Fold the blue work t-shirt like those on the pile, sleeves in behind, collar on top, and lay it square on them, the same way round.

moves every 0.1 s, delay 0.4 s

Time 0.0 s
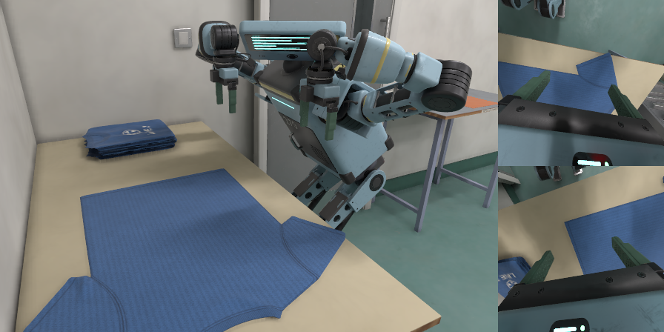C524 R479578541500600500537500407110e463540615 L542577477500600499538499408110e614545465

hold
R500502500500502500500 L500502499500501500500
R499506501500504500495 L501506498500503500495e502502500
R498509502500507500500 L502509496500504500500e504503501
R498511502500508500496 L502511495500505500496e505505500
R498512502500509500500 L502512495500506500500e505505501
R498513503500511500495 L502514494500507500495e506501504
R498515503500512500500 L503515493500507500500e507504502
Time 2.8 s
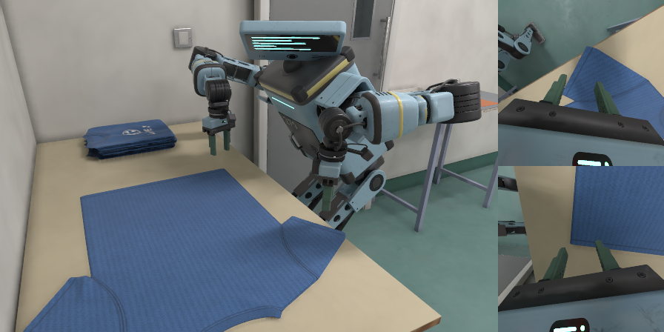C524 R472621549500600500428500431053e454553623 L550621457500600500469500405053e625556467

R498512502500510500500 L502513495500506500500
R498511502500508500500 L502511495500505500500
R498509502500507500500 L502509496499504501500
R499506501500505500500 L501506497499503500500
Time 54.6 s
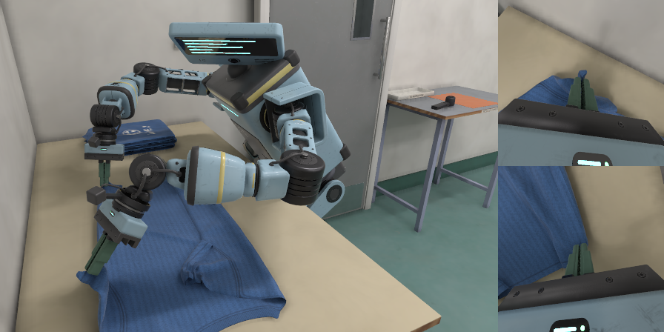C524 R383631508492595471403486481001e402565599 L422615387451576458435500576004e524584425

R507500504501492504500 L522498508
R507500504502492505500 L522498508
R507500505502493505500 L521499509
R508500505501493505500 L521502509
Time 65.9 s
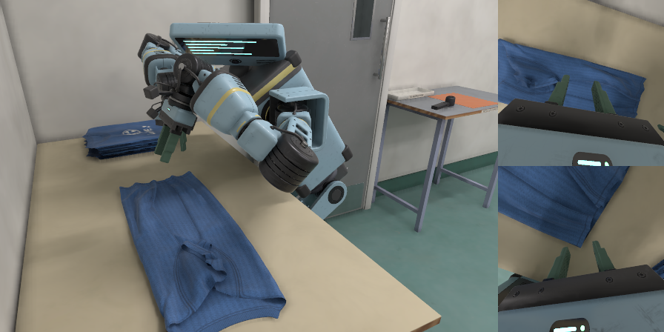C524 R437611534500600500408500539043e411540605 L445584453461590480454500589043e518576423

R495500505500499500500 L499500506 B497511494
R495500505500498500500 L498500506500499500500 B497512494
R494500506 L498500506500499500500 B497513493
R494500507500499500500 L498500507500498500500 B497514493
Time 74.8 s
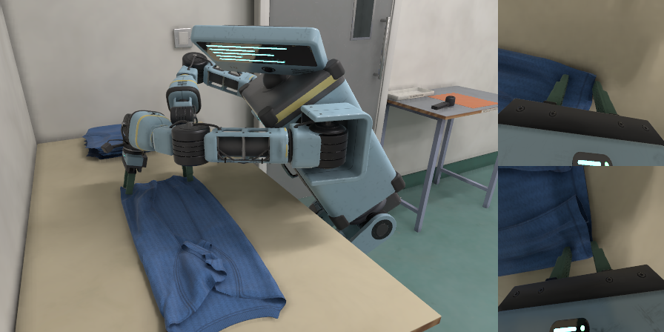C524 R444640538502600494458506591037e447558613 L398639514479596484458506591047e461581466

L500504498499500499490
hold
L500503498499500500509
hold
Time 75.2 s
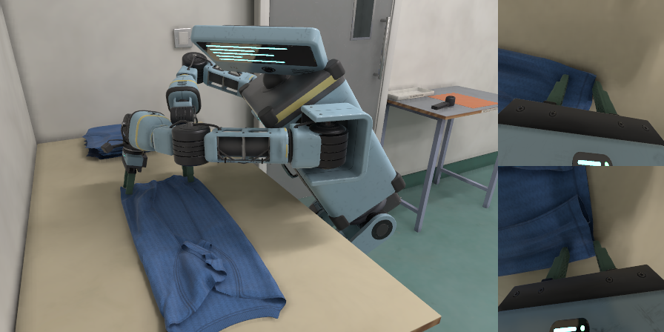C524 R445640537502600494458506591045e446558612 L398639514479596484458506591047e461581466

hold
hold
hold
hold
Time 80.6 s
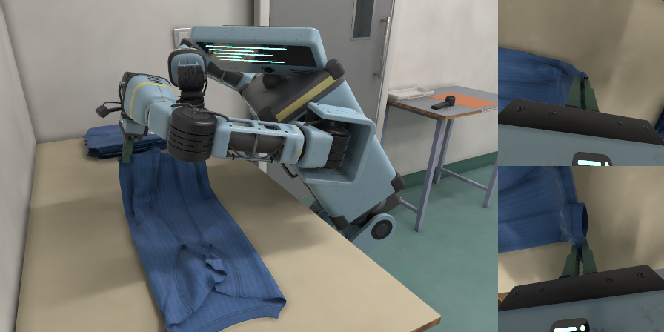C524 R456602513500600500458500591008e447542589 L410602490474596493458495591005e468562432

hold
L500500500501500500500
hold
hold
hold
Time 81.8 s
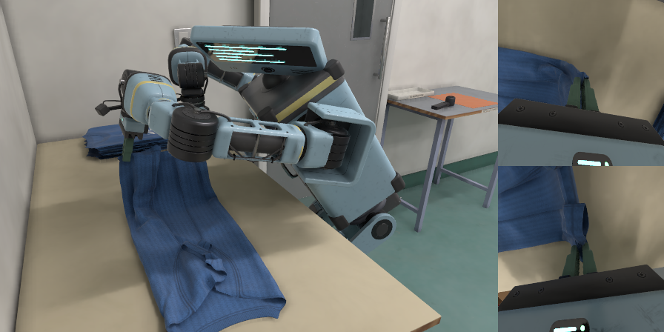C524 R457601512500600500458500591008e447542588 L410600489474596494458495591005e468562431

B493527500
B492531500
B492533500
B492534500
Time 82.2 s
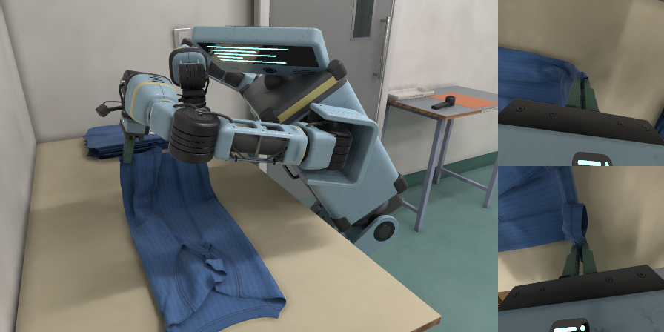C524 R458601510501600500458501591008e449542585 L411600487474596494458495591005e470562427

B491534500
B491533500
B492531499
B493527499
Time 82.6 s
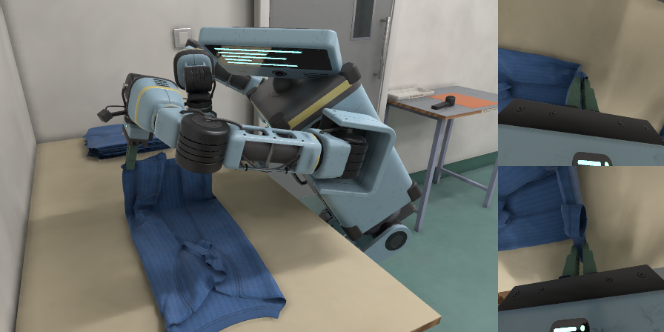C524 R464601496500600500458500591008e454542573 L418600473474596494458495591005e475562415

B495523500
B496518500
B497511500
B498505500
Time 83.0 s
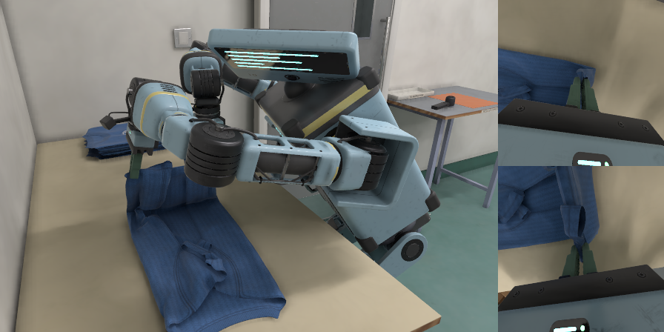C524 R471601483500600500458500591008e461542559 L424600459474596494458495591005e482562401

hold
hold
B500502500
B500504500
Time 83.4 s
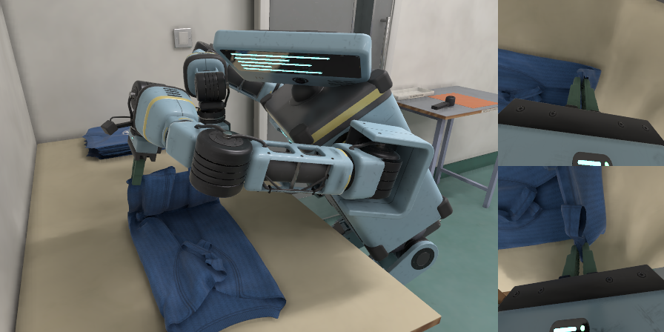C524 R474601475500600500458500591008e464542552 L427600451474596494458494591005e485562394

B499504500
B499505500
B498506500
B498506500
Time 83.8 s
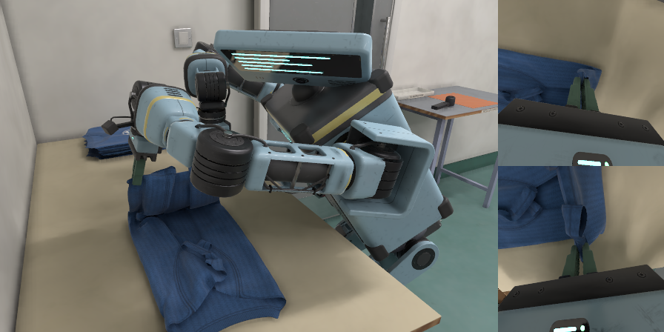C524 R474601475500600500458500591008e464542551 L427600452474596494458495591005e485562393

L500500499 B498507500
B498508500
B498508500
B498508500
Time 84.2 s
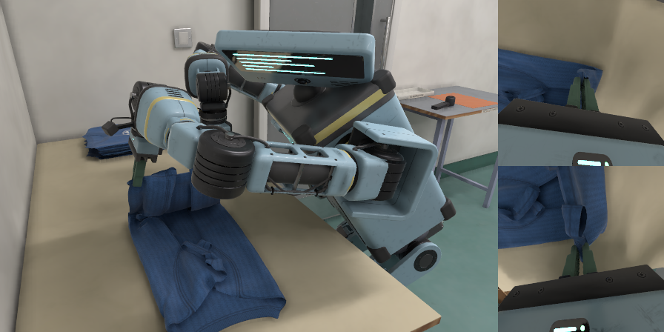C524 R475601473500600500458500591008e465542549 L428600450474596494458495591005e486562391

B498509500
B498510500
B498510500
B497510500
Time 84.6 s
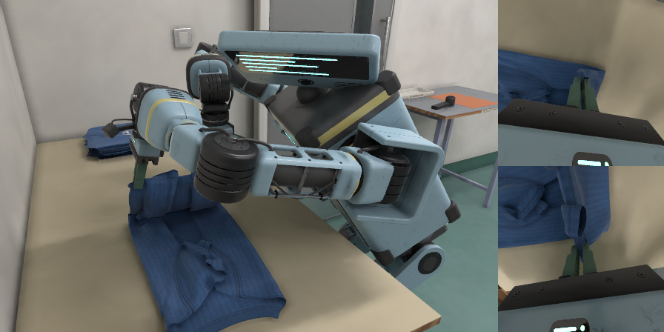C524 R477601470500600500458500591008e467542546 L430600446474596494458495591005e487562388

B497510500
B497510500
B497510500
B498510500
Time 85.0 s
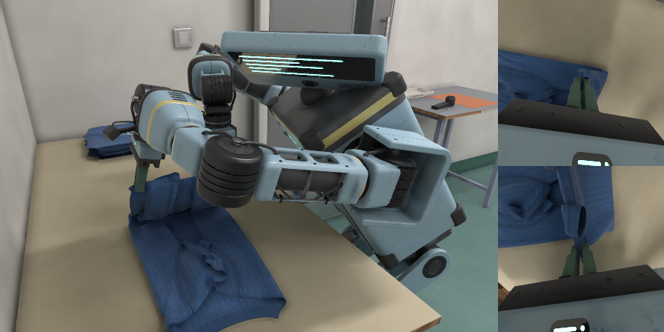C524 R478601466500600500458500591008e468542542 L431600442474596494458495591005e489562384

B498510500
B498510500
B497510500
B497510500
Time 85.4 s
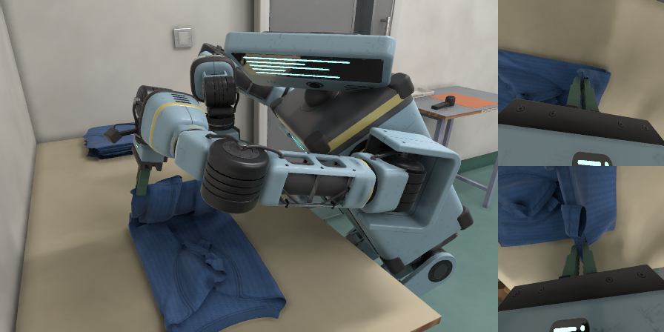C524 R480601462500600500458500591008e470542538 L433600438474596494458495591005e491562380

B498509500
B498508500
B498507500
B498507500
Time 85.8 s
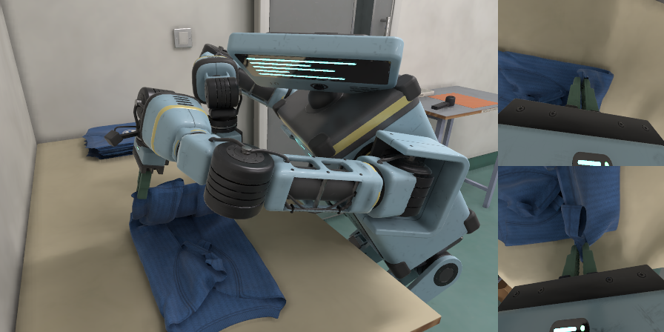C524 R482601458500600500458500591008e472542534 L435600435474596494458495591005e493562376

B499506500
B499506500
B499505500
B499504500
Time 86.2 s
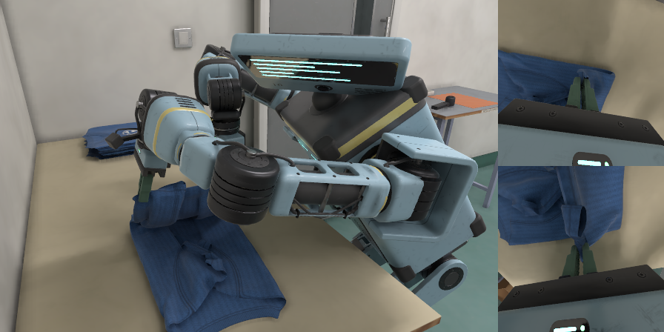C524 R483601454500600500458500591008e474542531 L437600431474596494458495591005e495562373

B499503500
hold
B500501500
hold
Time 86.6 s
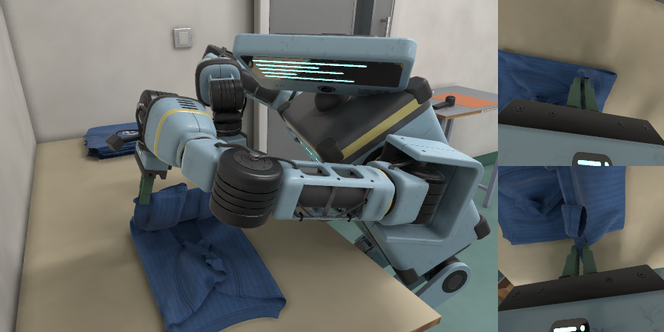C524 R485601452500600500458500591008e475542528 L438600428474596494458495591005e496562370

hold
hold
hold
hold
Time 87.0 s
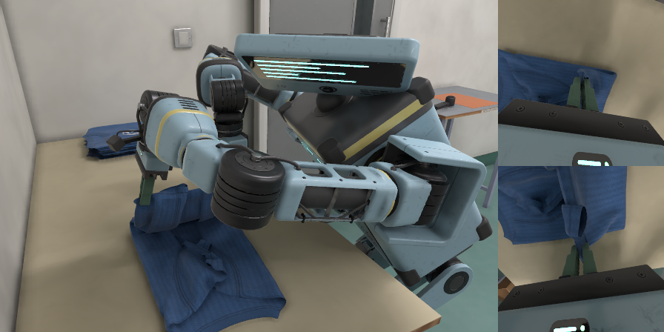C524 R485601451500600500458500591008e475542527 L438600427474596494458495591005e496562369

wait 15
Re497506500
Re492517499
Re490523498
Re490525497
Re491524497
R501501497e494516496 L501500498
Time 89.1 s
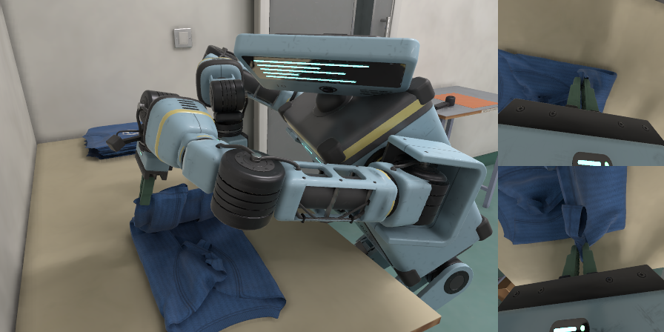C524 R485601451500600500458500591008e475543527 L438600427474596494458495591005e496562369

R503502494e497508492 L503502495
R504503491e499502491 L504504491
R505504490 L505505489501500500500
R506505488 L506505487
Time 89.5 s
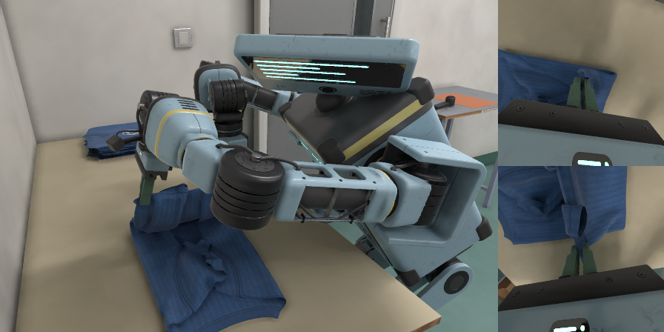C524 R485601451501600500458500591008e470553526 L438600427474596494458495591005e496562369

R507507486 L507506486501500501500
R508508484 L507508484
R508509483 L508509482501500500500
R508510482 L509509482
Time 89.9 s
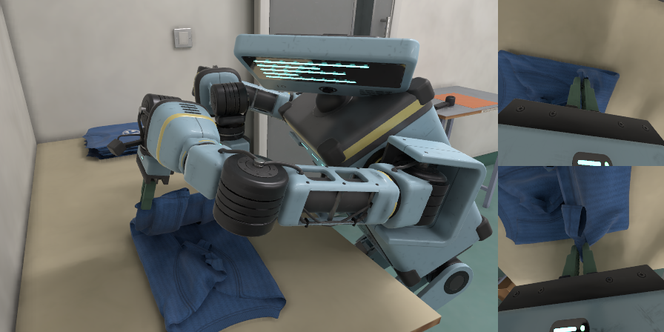C524 R487603447501600500458500591008e470555522 L440602424474596494458494591005e497563365

R509511481 L509510481501500500500
R509511480 L509512480
R509512480 L509513480502500501500
R510514480 L510514480e515506479
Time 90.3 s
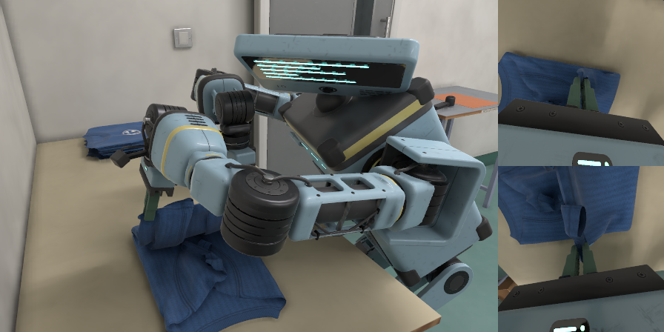C524 R489605442500600500458500591008e470556515 L442604418473596495458493591005e501566358

R510515481 L510514480501500500500
R509515481 L509514481502500500500
R509515482e503512481 L509516482502500501500
R508515482e503515481 L508516483502500501500
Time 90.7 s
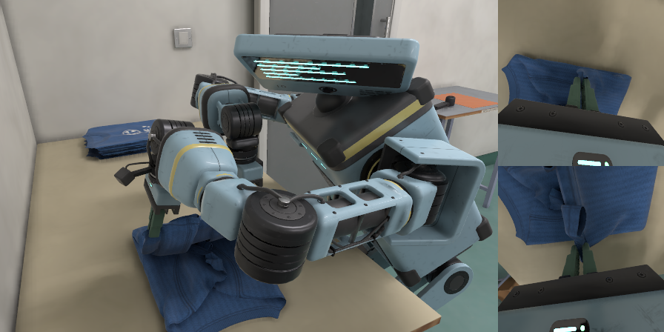C524 R494611432500600500458500591008e470558506 L447610409472596497458491590005e506570348

R508516483e504513481 L508516484
R507516485 L507515485501500501500
R507515486 L507516485502500501500
R506514487 L507515487
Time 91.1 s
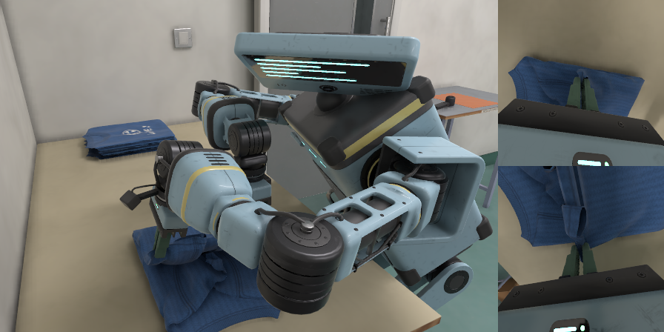C524 R497618424500600500458500591008e472562496 L451617400471596500458488590005e513573340

R506514488 L506514488501500500500
R505513490 L505513490501500501500
R504511492 L504511492
R503509493 L504509493501500500500
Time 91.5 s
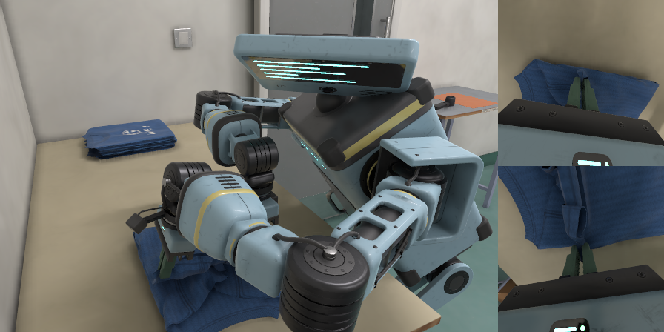C524 R500624418500600500458500591008e474567489 L454623394470595501459486590005e519578333

R503508494 L503508495
L501505496
R500501499
R500500500 L500500500
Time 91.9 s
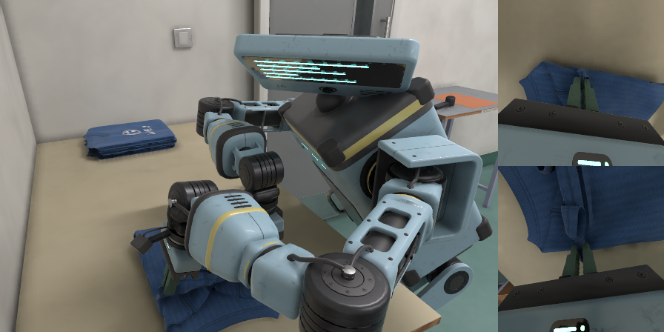C524 R503630412500600500458500591008e476570484 L456629389470595503459484589005e524581330

hold
hold
hold
R501501498499500500500 L501501498
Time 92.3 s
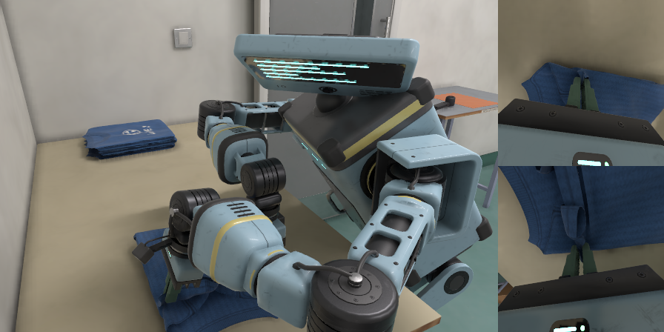C524 R504632411500600500458500591008e476571482 L457632387470595504459483589005e526582328

R501502496497500499500 L502502496
R502502494496500498500 L503503494
R503502493495500497500 L503504494
R503503493495500497500 L503504493e507498495
R503504492495500498500 L504505491
R503502493495500498500 L503502493
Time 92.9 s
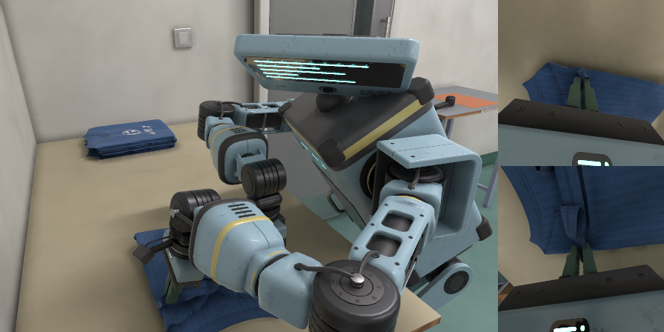C524 R504633410501600498458502591008e476572483 L457632386470595504459483589005e526582328

R503501496496500498512 L502502496500500500513
R501501498 L501502498
hold
hold
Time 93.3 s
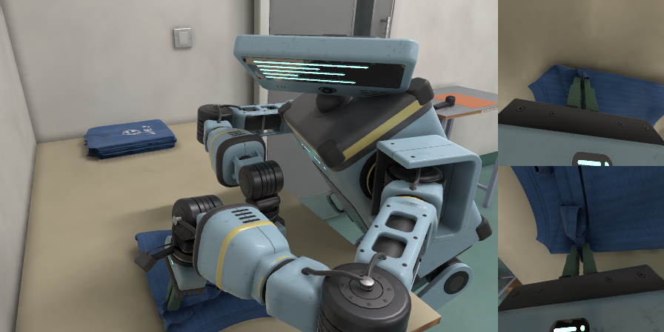C524 R505634407504599491458510590008e475574484 L459634383470595504459483589005e529582326

hold
hold
hold
hold
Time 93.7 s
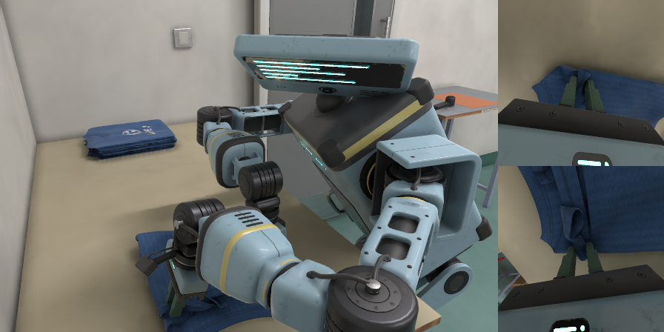C524 R505635406506599487458514590020e475575484 L459634382470595504459483589018e530582326

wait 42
R501500500500500500516 L500500500500500500516
hold
hold
hold
R499501499500500500514 L500500500500500500516
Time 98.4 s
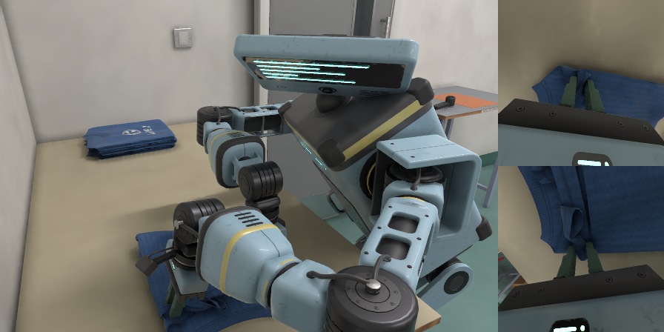C524 R505635406506599487458514590020e475575484 L459634382470595504459483589018e530582326

hold
R500500500
hold
hold
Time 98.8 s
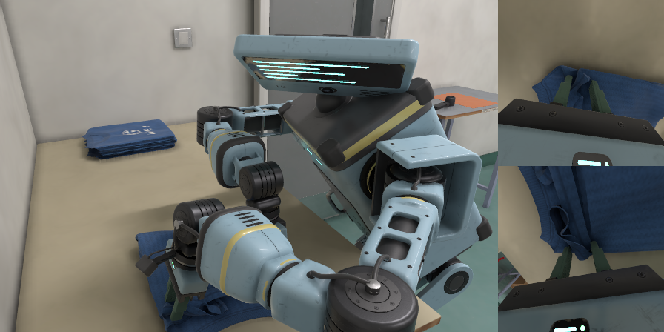C524 R506635406506599487458514590036e475575484 L459634382470595504459483589034e530582326

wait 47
R500496500 L501496499
R500491500 L501491498
R500487500 L500486498499500500500
R500485500 L500484499
